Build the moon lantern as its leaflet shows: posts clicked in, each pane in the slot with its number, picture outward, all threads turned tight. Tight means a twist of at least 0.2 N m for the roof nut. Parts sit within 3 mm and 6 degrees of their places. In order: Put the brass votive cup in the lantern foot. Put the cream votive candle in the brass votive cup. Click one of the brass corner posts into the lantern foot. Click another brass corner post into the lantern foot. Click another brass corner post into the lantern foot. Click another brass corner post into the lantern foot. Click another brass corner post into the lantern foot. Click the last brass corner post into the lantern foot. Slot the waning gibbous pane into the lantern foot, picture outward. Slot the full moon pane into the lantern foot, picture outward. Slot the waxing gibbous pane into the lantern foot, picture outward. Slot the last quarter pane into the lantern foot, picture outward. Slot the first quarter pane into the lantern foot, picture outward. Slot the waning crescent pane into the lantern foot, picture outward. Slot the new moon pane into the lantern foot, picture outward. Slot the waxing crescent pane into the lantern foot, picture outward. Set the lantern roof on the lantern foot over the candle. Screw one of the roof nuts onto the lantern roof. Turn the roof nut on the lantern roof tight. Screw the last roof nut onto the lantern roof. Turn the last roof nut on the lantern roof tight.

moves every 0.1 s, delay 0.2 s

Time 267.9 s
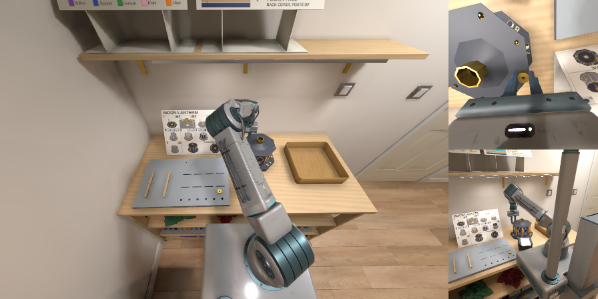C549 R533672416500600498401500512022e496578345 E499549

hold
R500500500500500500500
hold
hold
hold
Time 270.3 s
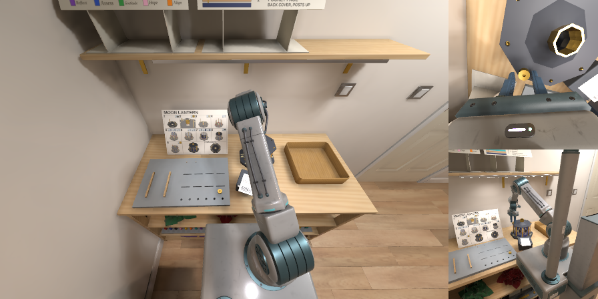C549 R532671417499600499553499415034e514566344 E499549

R499500500500518500500
R500500500500539500500
R499500500500549500500
R499500500500551500500
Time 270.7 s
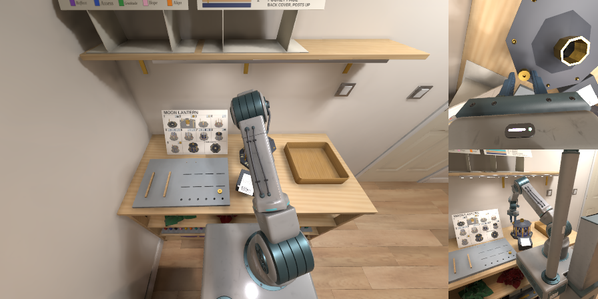C549 R532671417499600498539499408029e513567345 E499549

R498500501501552500500
R498500501501552500500e482508499
R498500501500551500500
R498499500500549500490
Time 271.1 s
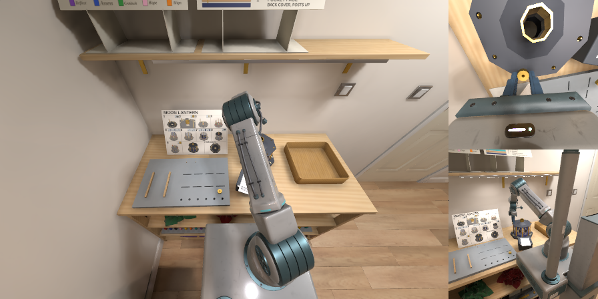C549 R532671417499600498467498405024e506570344 E499549

R498499500500539500500
R497499500500529500500
R496499500500522500500
R497499500500519500500
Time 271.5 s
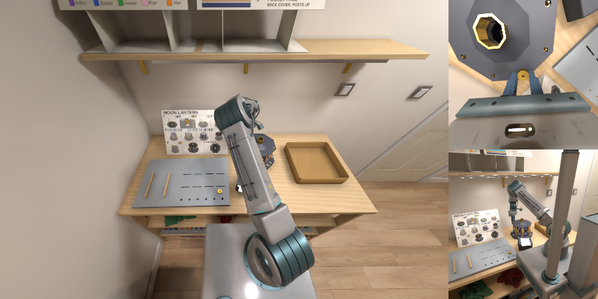C549 R532671417499600498421498438024e502573345 E499549

R496499500501512500500
hold
R496499499500501501500
R496499499500500501500
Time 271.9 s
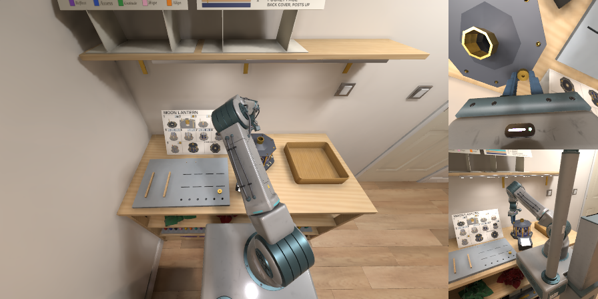C549 R532671417500600499411499454024e500573345 E499549

R496499499500501501500
R496499499500505501500
R496499499500510501500
R496499499500513501500
